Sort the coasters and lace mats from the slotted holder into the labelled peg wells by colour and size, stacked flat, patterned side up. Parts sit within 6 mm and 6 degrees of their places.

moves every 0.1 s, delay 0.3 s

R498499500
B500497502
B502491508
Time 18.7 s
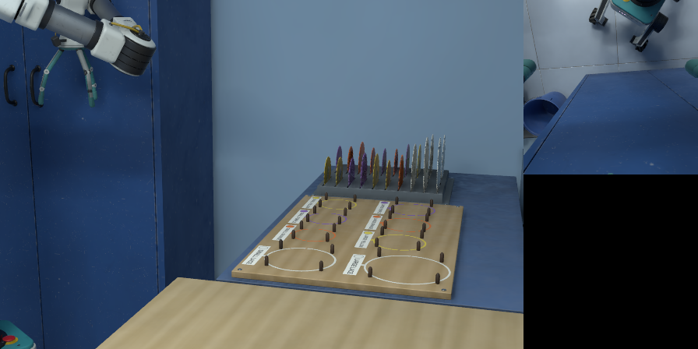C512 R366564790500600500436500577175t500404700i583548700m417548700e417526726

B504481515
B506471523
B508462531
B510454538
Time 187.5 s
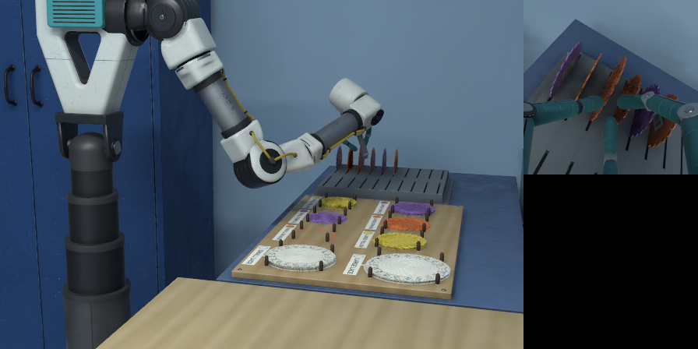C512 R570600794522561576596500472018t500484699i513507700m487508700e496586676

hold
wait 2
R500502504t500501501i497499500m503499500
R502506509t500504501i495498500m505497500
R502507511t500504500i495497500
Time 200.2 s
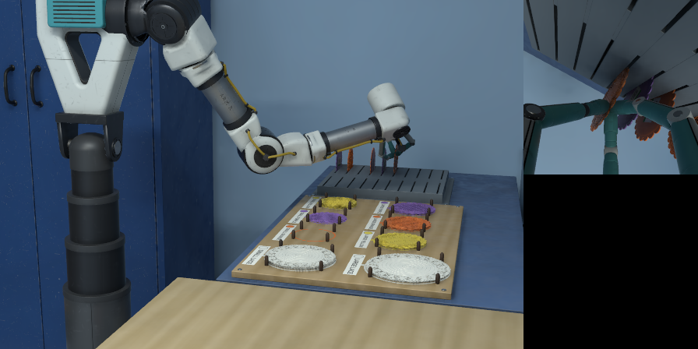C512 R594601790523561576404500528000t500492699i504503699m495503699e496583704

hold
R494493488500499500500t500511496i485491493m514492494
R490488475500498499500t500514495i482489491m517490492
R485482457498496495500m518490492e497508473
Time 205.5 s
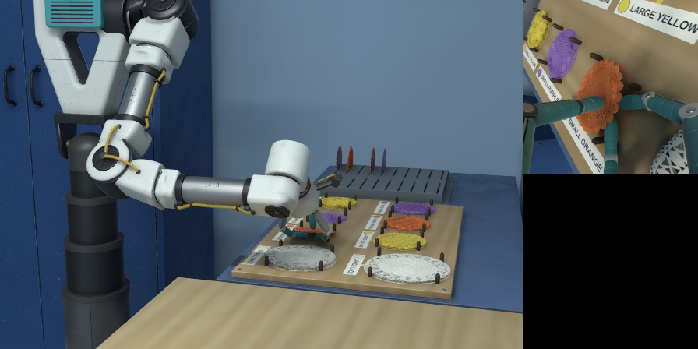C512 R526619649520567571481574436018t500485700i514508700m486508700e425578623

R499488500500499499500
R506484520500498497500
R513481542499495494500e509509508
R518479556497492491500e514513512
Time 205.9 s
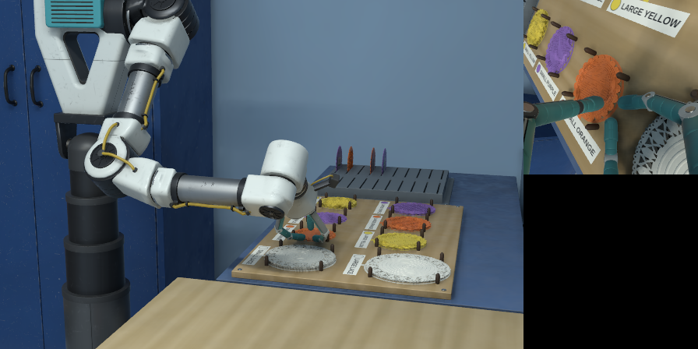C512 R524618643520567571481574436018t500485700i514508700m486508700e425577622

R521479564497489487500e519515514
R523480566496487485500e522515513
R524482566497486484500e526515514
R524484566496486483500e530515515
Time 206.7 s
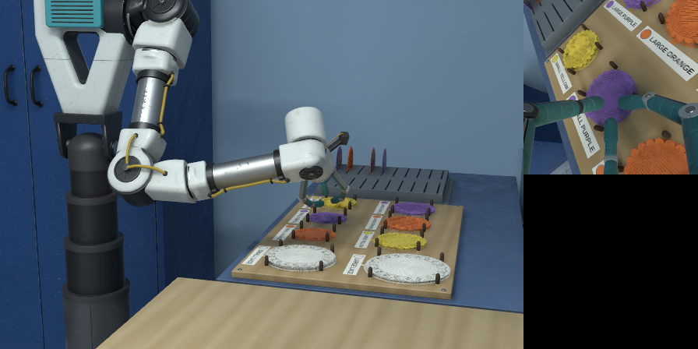C512 R537606679522566572515570431018t500485700i514508700m486508700e434583628

R527492566496486483500e542511520
R527492566496486483500e543509521
R527494566496486483500e544507523
R528494566496487483500e545505524
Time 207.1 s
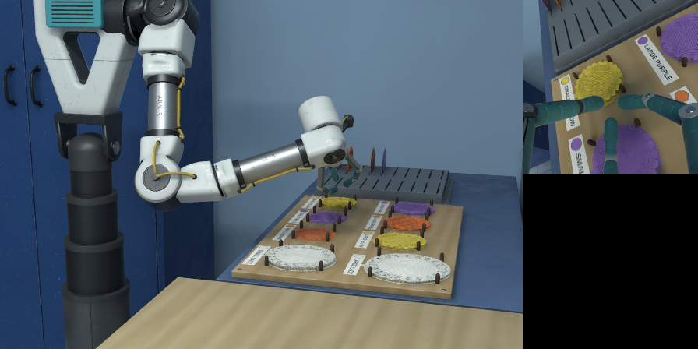C512 R546603701522565573540562433018t500485700i514508700m486508700e446588634

R528495566496487483500e545503526
R528496566496486483500e546501527
R528497565497486483500e546499529
R528498565497486483500e545497531
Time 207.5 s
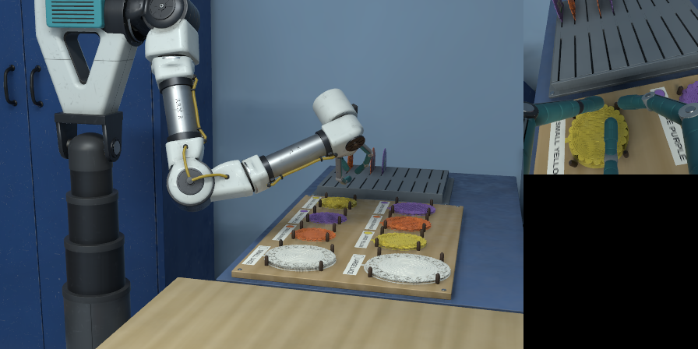C512 R556601724523564574562549439018t500485700i514508700m486508700e461591641

R529498565496486483500e544495532
R529498565496486483500e544493534
R529499565496486483500e543491536
R529501564497487483500e541489538
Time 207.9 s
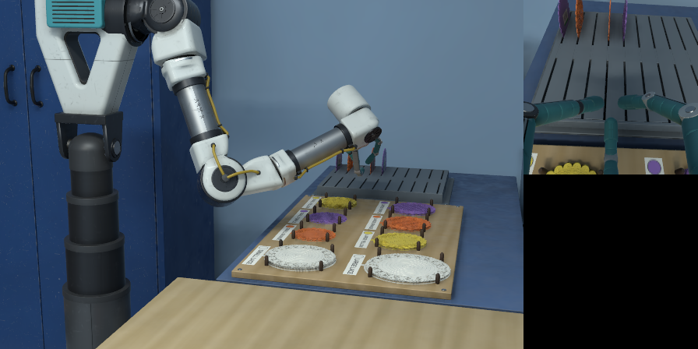C512 R566601746522563575579533449018t500485700i514508700m486508700e476591650

R529502564497487484500e539487540
R528503562497488485500e536485542
R525503557497491488500e531486541
R521504549498495492500e524487538
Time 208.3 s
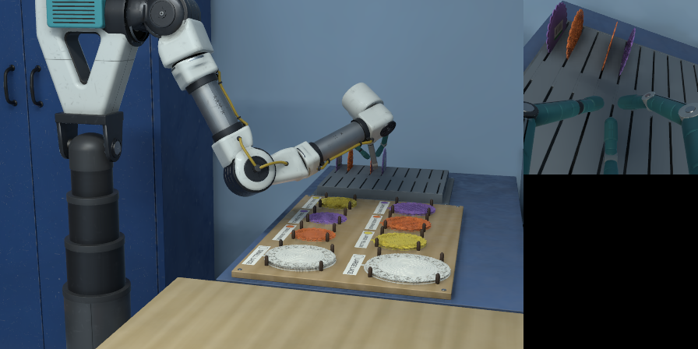C512 R577601769522562576591514462018t500485700i514508700m486508700e491588663

R514506536e515491530
R508506523500499498500e508495521
R503504512
R500501504
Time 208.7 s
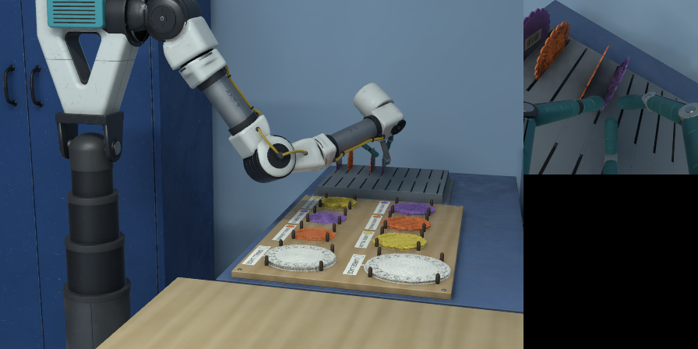C512 R585603788522562576596501472018t500485700i514508700m486508700e502583676

hold
hold
hold
hold
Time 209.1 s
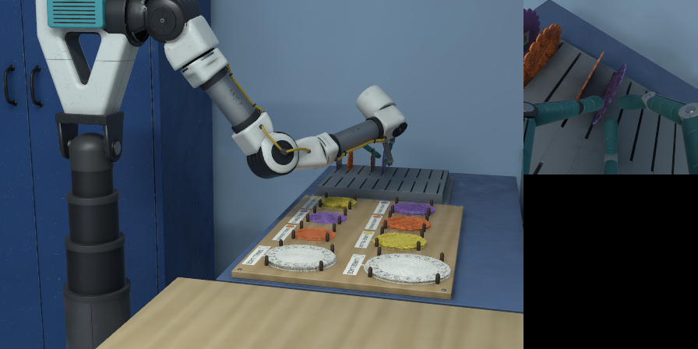C512 R587605792522561576596500472018t500485700i514508700m486508700e504582681

hold
R498498499
R498498498
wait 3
R500502504t500503500i498498500m502498500
R502505509t500505500i496497500m504497500
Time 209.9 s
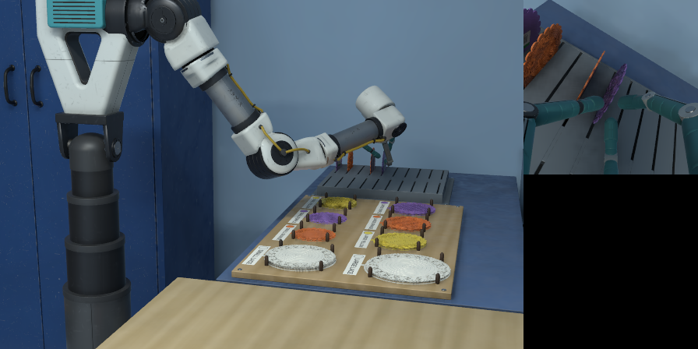C512 R587605792522561576596500472018t500485700i514508700m486508700e503582681

R502507511t500505500i496497500m504497500
R501505509t500505500i495498500m505498500
R500502504t500505500i495498500m505498500
Rt500505500i495498500m505497500
Rt500500499i495497500m500499500
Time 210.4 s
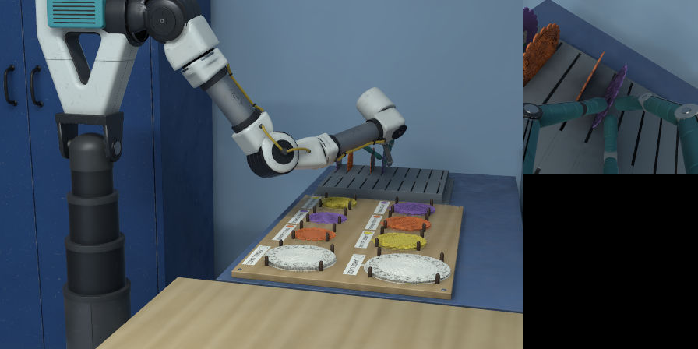C512 R587607794522561576596500472010t500489700i510505700m490506700e504582683

Rt500503499i498497499m502498499
Rt500508497i494495496m508495496
R498498499t500513496i490493494m513492494
R498494497i489491494m513491494
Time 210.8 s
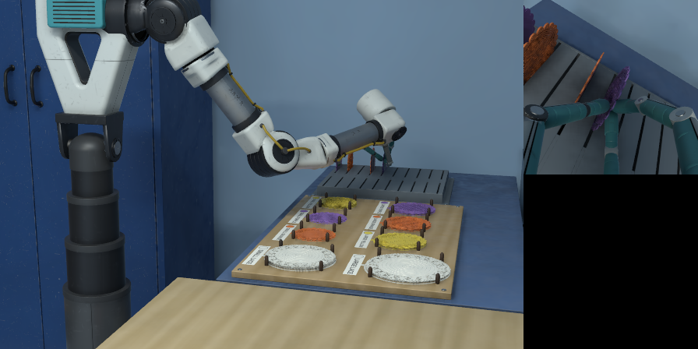C512 R588607795522561576596500472003t500492700i506505700m494505700e504582684

R497487494
R496472487m511491495e504497492
R494462482e505496488
R495467484
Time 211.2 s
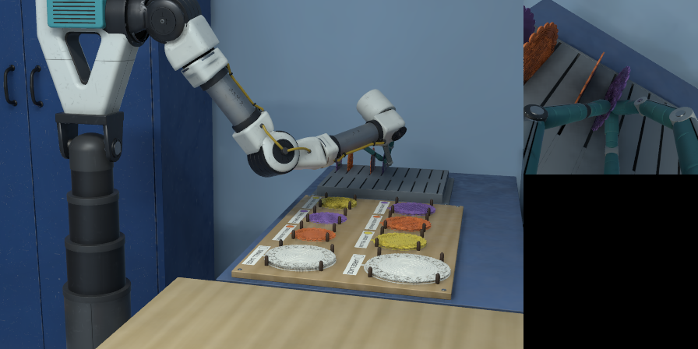C512 R588607795522561576596500472000t500493699i504504699m495504699e504582684

R496481491
hold
hold
hold
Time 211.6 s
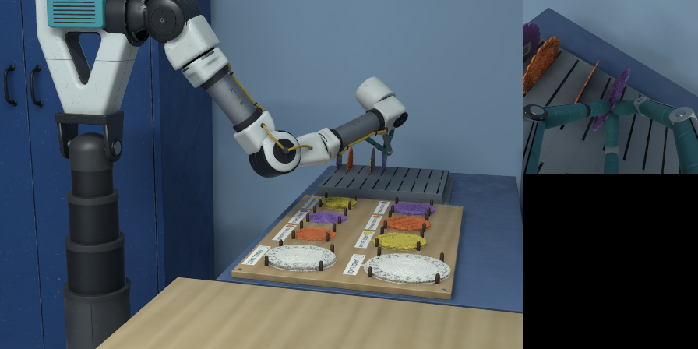C512 R587598791522561576596500472000t500493699i505504699m495504699e505581680

hold
R495492488501501501500t500515494i485488493m515488493
R491485476501502503500t500516494i484487492m516488492
R485478460502506507500e491505475
R481476451503510511500m516488492e486507472
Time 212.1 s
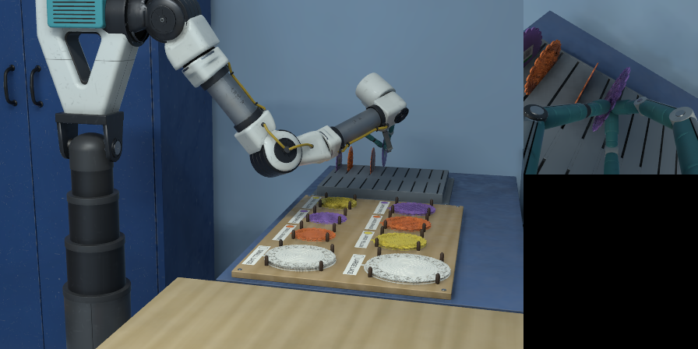C512 R586596790522561576596500472000t500493699i505504699m495504699e505581680

R477478446504513515500e480510471
R475480444504514517500e479510472
R474484443504515518500e477510473
R474487444504515519500e475509475
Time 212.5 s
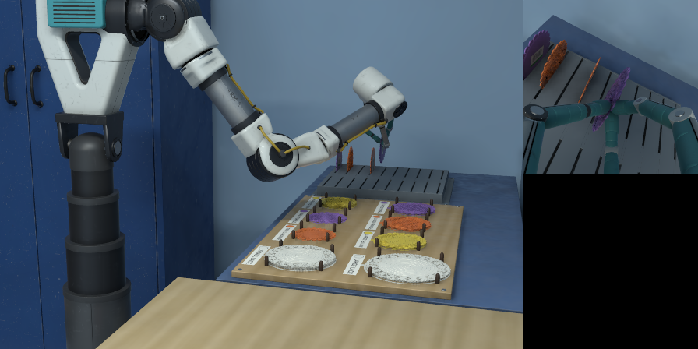C512 R583591779522561576594507467000t500493699i504504699m496504699e502582672

R473490444504515519500e473509476
R473491444504515519500e472508477
R472494443504515518500e471508478
R472496443504515518500i485486492m515487492e469508479
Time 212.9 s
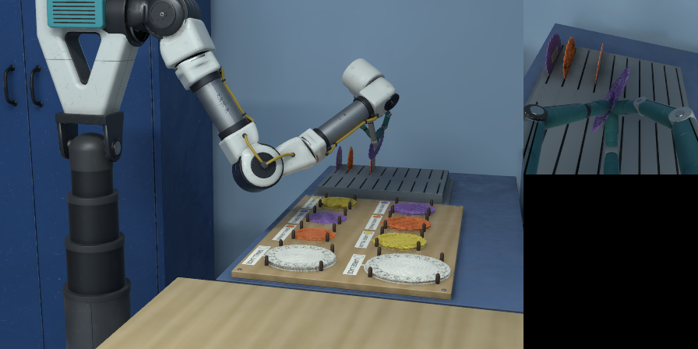C512 R575586760523562575583527452000t500493699i504504699m496504699e494586662

R471498444504515518500e468507480
R471499444504515518500e468506481
R471501445504515519500e467505482
R471504444504515519500e466504483
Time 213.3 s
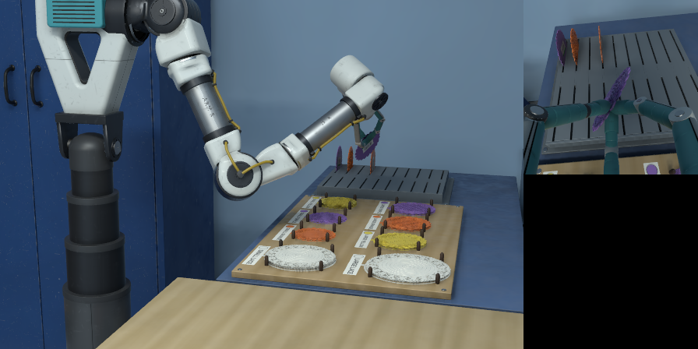C512 R566584741523563574566546440000t500493699i504504699m496504699e483589655

R471506445504515519500e465502483
R471508446504515518500e463497473
R471510446504515518500e461493466
R471513447504515518500
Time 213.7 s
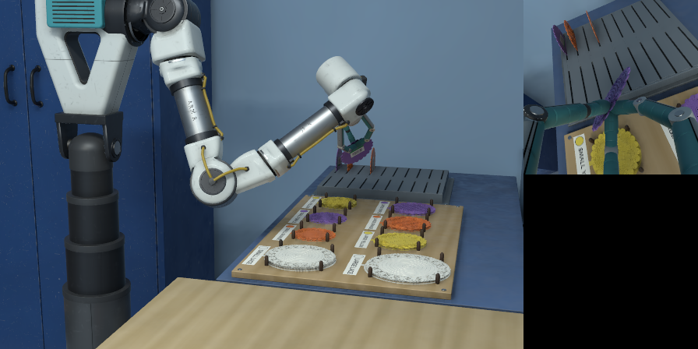C512 R556584722523564573542561433000t500493699i504503699m496503699e471591648

R471516448504515518500
R471521450504515518500e456488473
R472529452504514517500e454487477
R475536456504513516500
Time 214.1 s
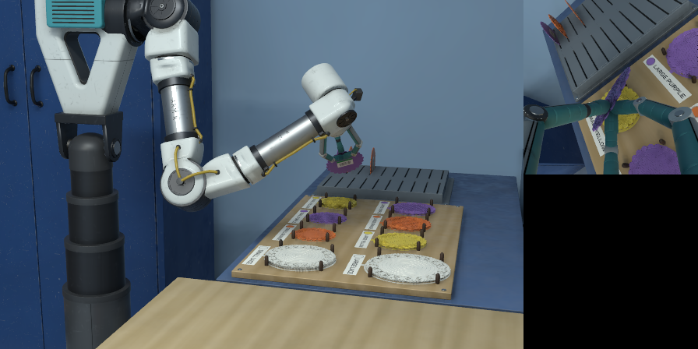C512 R547588703522565572516571431000t500493699i504503699m496503699e457590639

R482544469503509511500
R489548484501506507500
R495547496e486505513
R498541501t500512495i489489494m511489494e492506514
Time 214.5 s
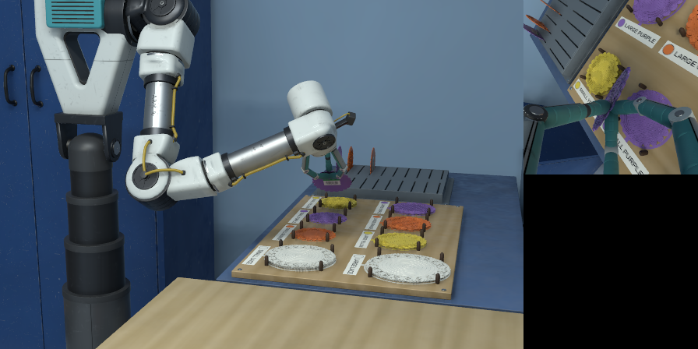C512 R537597687521566572489575434000t500493699i504503699m496503699e441587632

R500531503t500504498i496496498m504496498
R500522503t500499500i501500500m499500500
R500512502i501500500m499500500
Rt500499500i501500499m498500499
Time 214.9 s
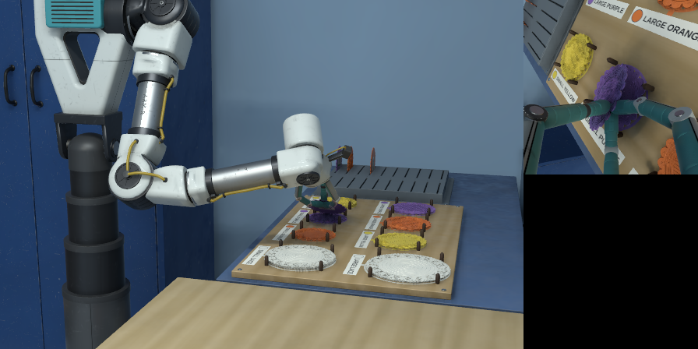C512 R535613682521566572481575436000t500493699i504504699m495504699e433588635

Rt500499500i502500499m498500499
Rt500495500i505502500m495502500
Rt500493500i508503500m493502500
Ri507502500
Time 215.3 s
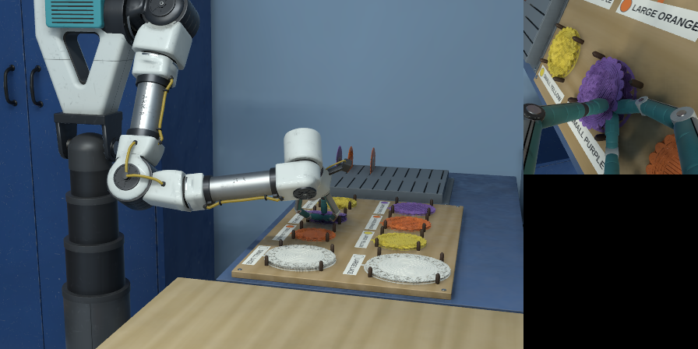C512 R535619683521566572481575436005t500490700i506505700m493506700e432588637

Rt500499500i503501500
Rm500500501
R500499502i499499500
R500499503
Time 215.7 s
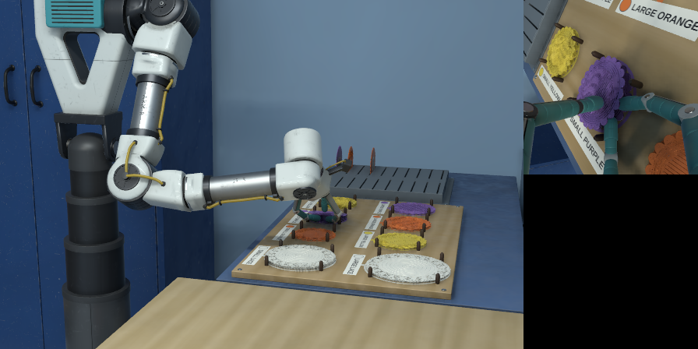C512 R535619683521567572481574436019t500483700i513508699m487508699e432588637

hold
hold
hold
R497499493
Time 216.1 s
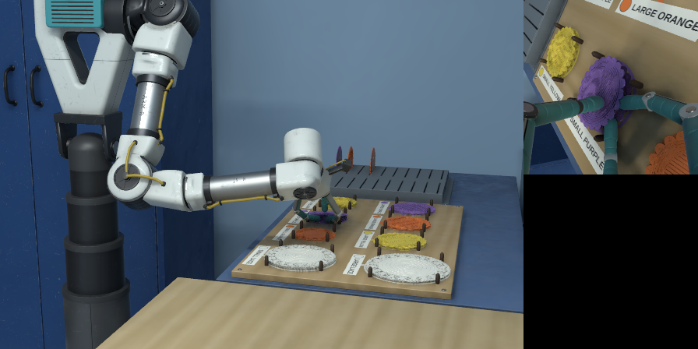C512 R535619683521567571481574436018t500484700i513508699m487508700e432588637

R495498486
R493495480
R494491482
R498487497500499499500e504499496
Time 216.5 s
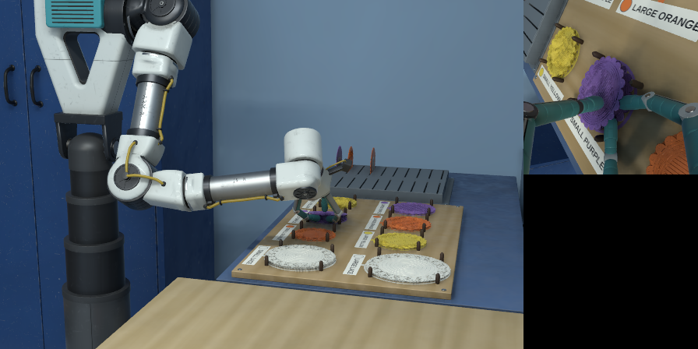C512 R535619682521567571481574436018t500484700i513508699m487508700e432588637

R504484516499498497500e511503502
R511480536498494493500e518507508
R515478548497490489500e524508509
R517478554497487485500e528509510
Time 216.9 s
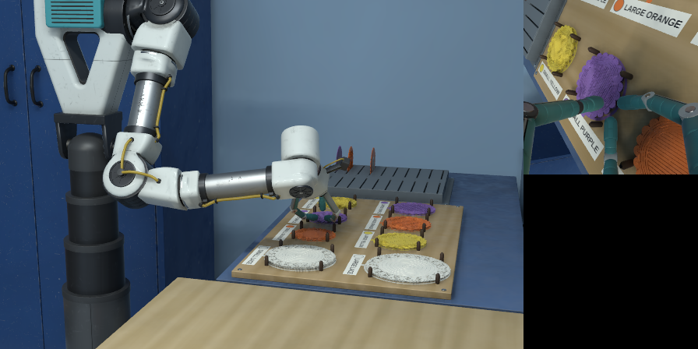C512 R533616678521567572482575436018t500484700i513508699m487508700e431586634

R518480556496486483500e530509512
R519482556496485482500e531509512
R519484555496485482500e533508514
R519486555496485482500e534507514
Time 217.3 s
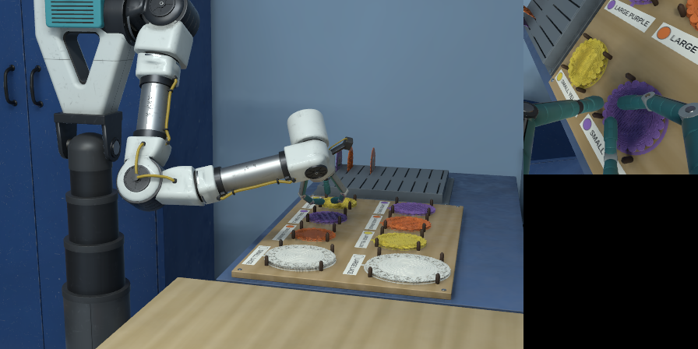C512 R539609693521566572499574432018t500484700i513507699m487508700e437589637

R520487555496485482500e535506516
R520489556496485482500e537505516
R521491556496485482500e537504517
R521492556496485482500e538503518
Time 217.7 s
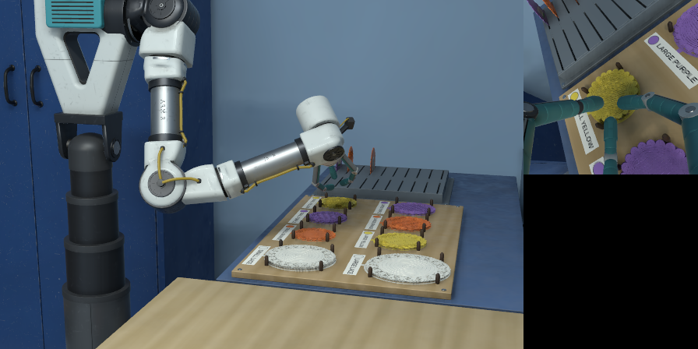C512 R545604712522565572526568431018t500484700i513507699m487508700e447592641

R521493555496485482500e538501519
R521494555496485482500e538500521
R521495555496486482500e538498522
R521496555496486482500e538497523
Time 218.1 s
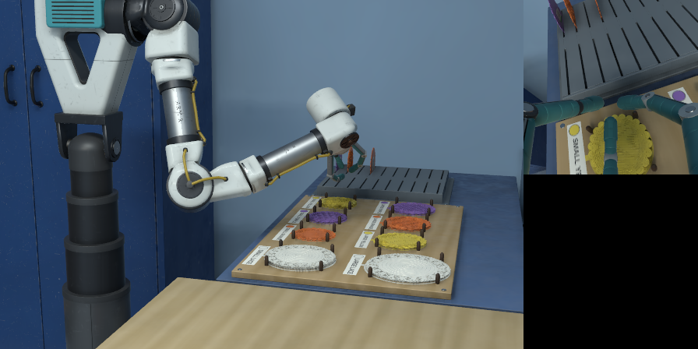C512 R553601731523564573551556435018t500484700i513507699m487508700e460593647

R521497555496486482500e538495523
R522498555496485482500e538494525
R522499555496485482500e537492526
R522500555496485482500e536491528
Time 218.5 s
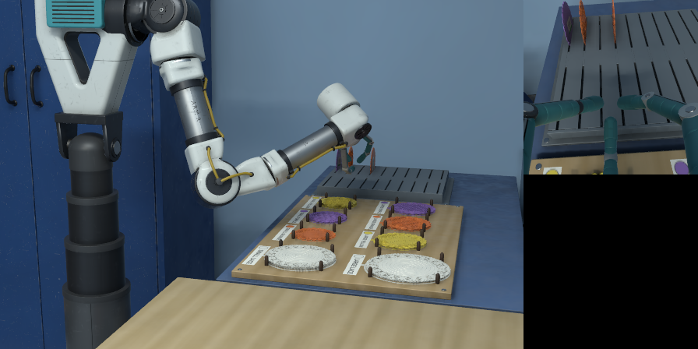C512 R561600750523563574572540444018t500484700i513507699m487508700e472593654

R521501555496485482500e535490529
R522502554496486482500e534489531
R522503554497486483500e532488532
R520504550498489487500e527488533
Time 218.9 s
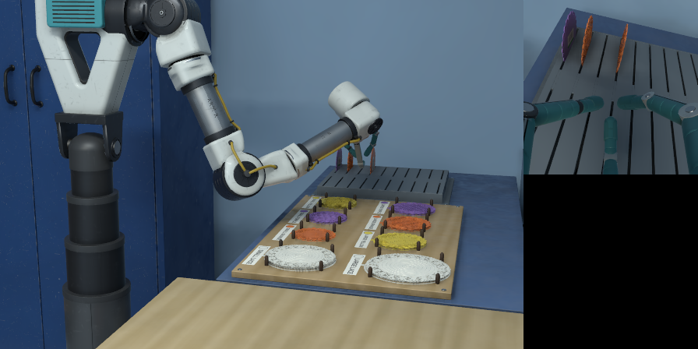C512 R568601769522562575588521457018t500484700i513507699m487508700e485591663

R517505543498493491500e521489532
R511506532499497495500
R506506521
R502504511
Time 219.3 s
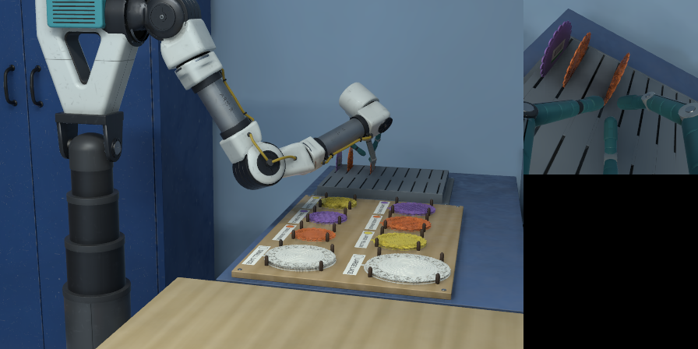C512 R576602787521561576596503471018t500484700i513507699m487508700e496587673

hold
hold
hold
R499498499
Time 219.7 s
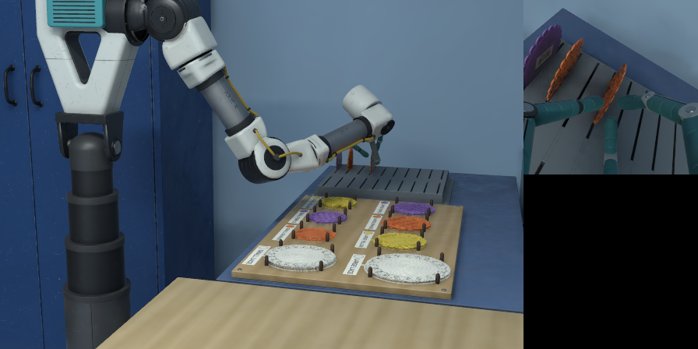C512 R579605795522561576596500472018t500484700i513507699m487508700e499585680

hold
hold
hold
R499498498
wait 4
R500502504t500505500i496498500m505497499
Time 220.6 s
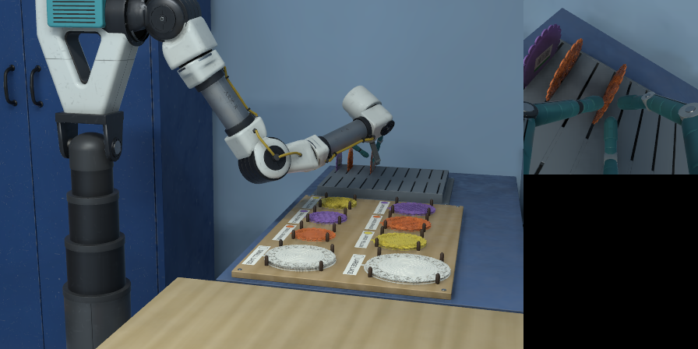C512 R579605794522561576596500472018t500484700i513507699m487508700e499585680

R501505509
R502507510t500505500m505497500
R501505508t500505500i496498500m504498500
Rt500505500m504498500
R499499502t500501500i497498501m500499500
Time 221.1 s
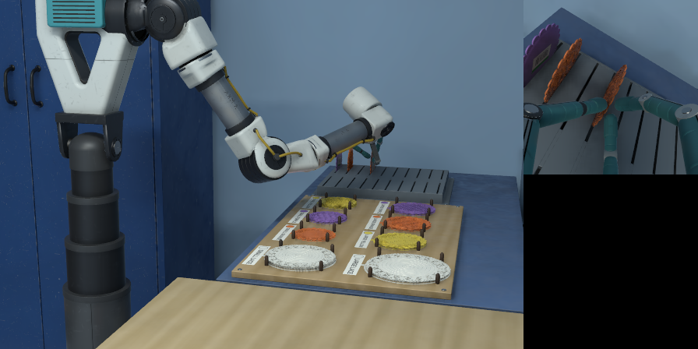C512 R579606796522561576596500472009t500489700i510506699m491505699e499585681

Ri496497500
Ri495497500
Rt500505498i498498498m505497498
R498498499t500510497i493495496m510494496
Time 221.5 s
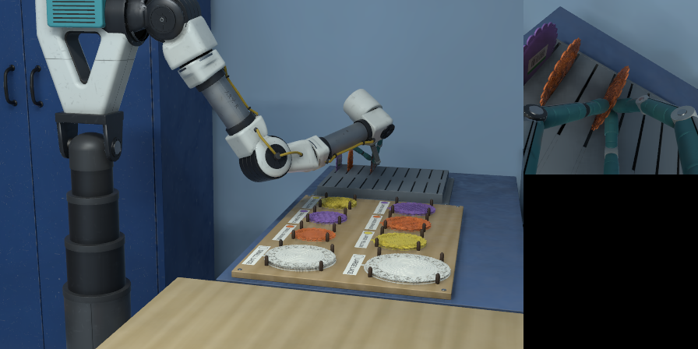C512 R580607798522561576596500472004t500491700i507505700m493504700e499584683

R498494497t500513496i488492494m514492494
R497487494t500511496i487491494
R496472487e505498493
R494462482i489492494e507496489
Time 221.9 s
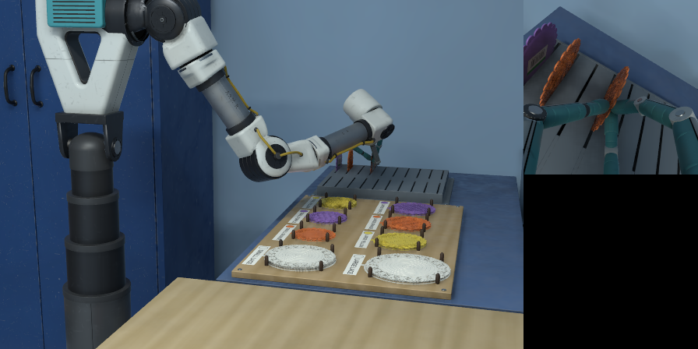C512 R580607798522561576596500472001t500493699i505504699m495504699e499584683

R494468484i489492495e506497491
R496481491
hold
hold
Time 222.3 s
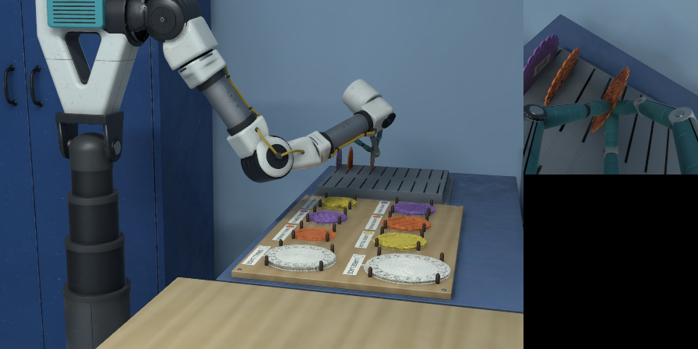C512 R579599794522561576596500472000t500493699i504504699m495504699e500584680

hold
hold
R495493487t500514495i484489492m517490492
R491487474501501502500t500515494i483488491m518489491
R486481457502504505500e490504472
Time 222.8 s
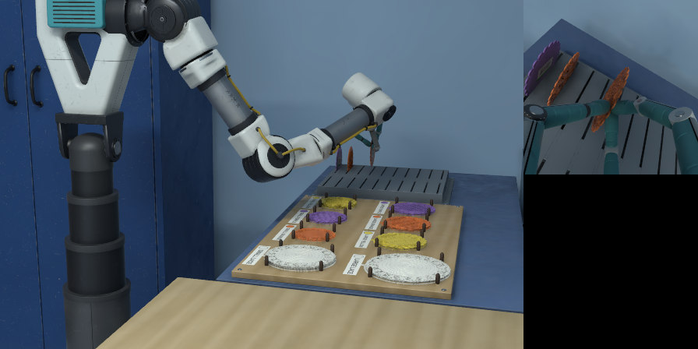C512 R578596793522561576596500472000t500493699i504504699m495504699e501584679

R482479447502507509500e484506469
R479480441503510512500e479508468
R478482438503512514500e477508467
R477484436504513516500e474508468
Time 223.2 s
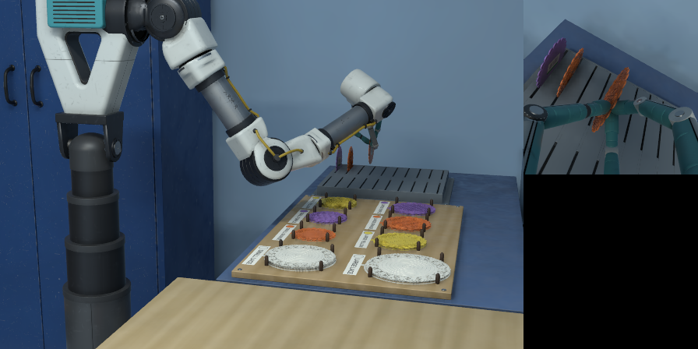C512 R575592783522561576595504469000t500494699i504504699m496504699e500584673

R476486436504513516500e473507469
R476488436504513517500e471506471
R476491436503513516500e470505472
R476493435503513517500e469504473
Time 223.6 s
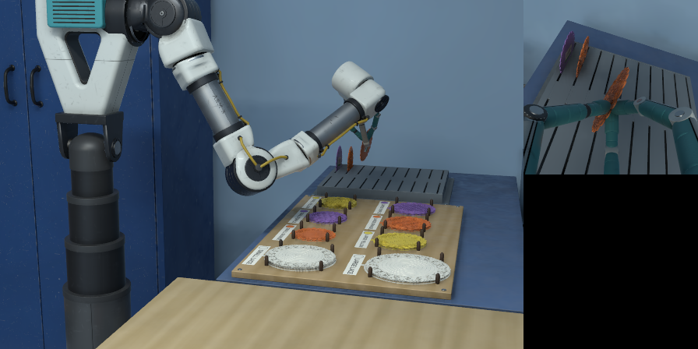C512 R569587763523561576588520457000t500494699i504504699m496504699e491587662

R476494435503514516500e468503474
R475495435504514517500e468502475
R475497436504513516500e467501476
R475498436504513516500e467499477
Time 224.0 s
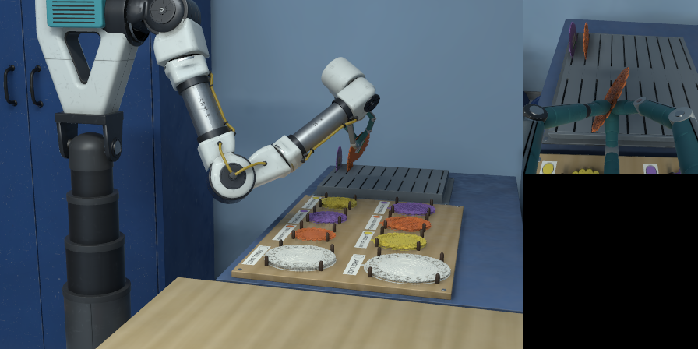C512 R561584741523562575575538445000t500494699i504504699m496504699e481589652

R475500436503513516500e467498477
R475501436503513516500e467496478
R475503436503513516500t500515494e467494476
R475504437504513516500e464486465
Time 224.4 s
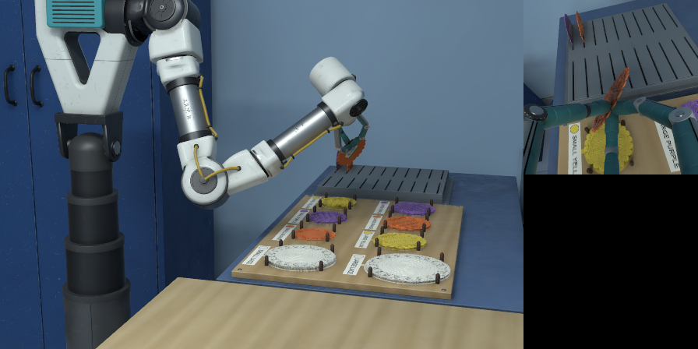C512 R553583719523563574557553437000t500494699i504504699m496504699e468590644

R475506437504513517500e463483463
R475507437504513516500e463483468
R475509438504513516500e462480470
R475512439503514516500e461477469
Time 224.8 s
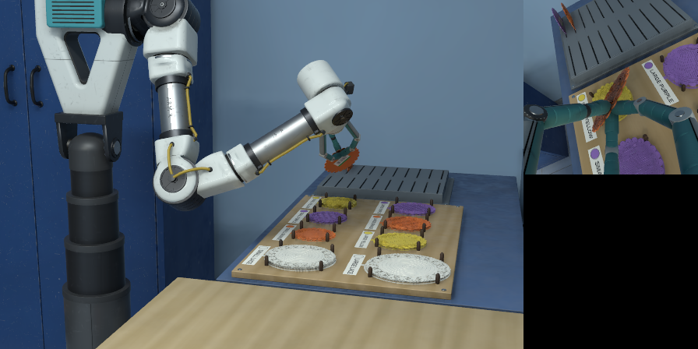C512 R545585697523565573535564432000t500494699i504504699m496504699e456588635

R475514439503514516500e463477473
R476517439503514516500e468481481
R476521441503513516500e472486489
R478528445503511514500
